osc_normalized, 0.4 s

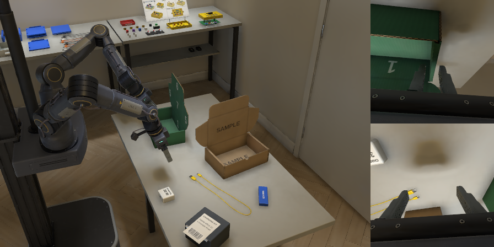R 487 -329 115, 30 -1 -95, -5 100 -2, 90. L 545 98 88, 58 -1 -82, 1 100 0, 24. Base. Camera 193 -1553 1085, 25 80 -55, 95 -31 -2

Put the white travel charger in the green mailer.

[-0.190, -0.621, -0.131, 0.004, 0.345, 0.083, -0.63, 0.000, 0.000, 0.000, 0.000, 0.000, 0.000, 0.56, 0.000, 0.000, 0.000]
